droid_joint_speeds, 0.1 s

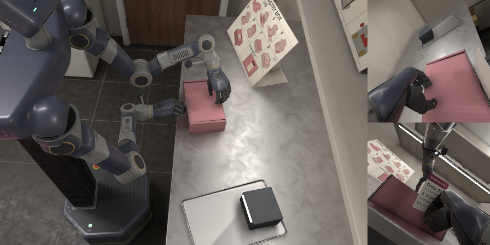R joints -11 30 -92 69 120 91 -71, 447 109 48, 83 2 -56, 56 1 83, 0, tips 15 39 122, 17 50 121, 6 43 71, -10 41 63, -21 40 56. L joints 3 43 3 68 32 -95 -61, 579 141 95, 1 0 -100, -45 89 0, 36, tips 15 -22 124, 21 -72 125, 4 -72 125, -12 -72 121, -28 -74 109. Torso joints 639. Base. Camera 373 -672 1130, 5 55 -83, 100 -6 2

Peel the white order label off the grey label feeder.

[0.00, 0.00, 0.00, 0.00, 0.00, 0.00, 0.00, 0.91, 0.000, 0.000, 0.000, 0.000, 0.016, 0.011, 0.000, 0.000, 0.000, 0.000, 0.000, 0.000, 0.005, -0.010, -0.008, 0.00, 0.00, 0.00, 0.01, 0.00, 0.00, 0.00, 0.60, 0.000, 0.000, 0.000, 0.000, 0.000, 0.000, 0.000, 0.000, 0.000, 0.000, 0.000, 0.000, 0.000, 0.000, 0.000, 0.000, 0.000, 0.000, 0.00]
